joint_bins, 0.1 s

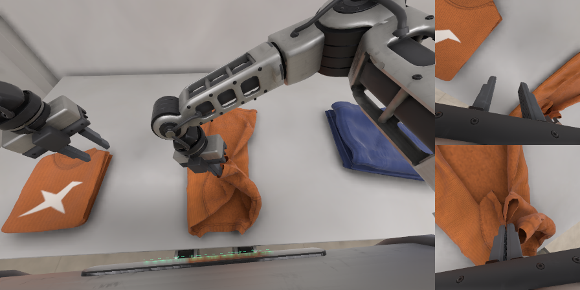R joints 95 -1 -113 100 -81 89 108, 306 -17 877, -7 -39 -92, -16 -90 40, 2. L joints 77 81 -77 132 -89 80 83, 337 268 962, 11 -18 -98, 52 -82 21, 39. Torso joints 412. Base. Head -4 55. Camera 112 -5 1275, 57 -4 -82, -7 -100 0

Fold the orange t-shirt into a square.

128 128 128 128 128 128 128 0 128 128 128 128 128 128 128 91 128 128 128 128 128 128
